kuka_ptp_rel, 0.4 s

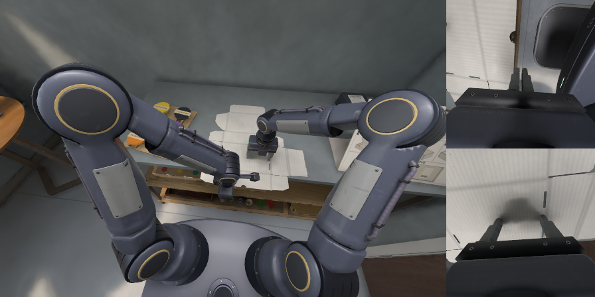R joints -6 41 14 101 -37 51 44, 457 -101 15, 0 0 -100, -1 -100 0, 82. L joints -34 30 11 130 -45 37 -7, 290 23 26, 14 0 -99, -99 0 -14, 4. Torso joints 412. Base. Head 7 54. Camera 42 8 636, 58 7 -81, 12 -99 0

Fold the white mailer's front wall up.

R: PTP_REL {A1 0.09, A2 0.05, A3 -0.06, A4 0.01, A5 -0.03, A6 -0.10, A7 -0.09}
L: PTP_REL {A1 -0.69, A2 0.19, A3 -0.20, A4 0.25, A5 -0.56, A6 -0.17, A7 1.04}
L: GRIP(7.2)
